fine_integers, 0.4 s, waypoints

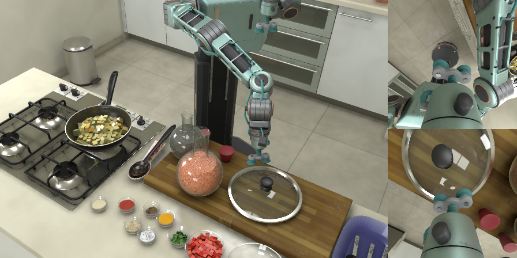R 753 -99 98, 23 1 -97, 0 -100 -1, 40. L 488 -20 433, 0 0 -100, 0 -100 0, 40. Camera 1607 -517 999, -75 17 -64, 21 98 1
75342,-9870,9810,-31102,86,-3653,4000,48835,-1997,43310,31415,1,4,4000

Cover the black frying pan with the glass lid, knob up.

76599,-9922,5313,-31189,-78,-3807,4000,48830,-2016,43312,31417,0,6,4000
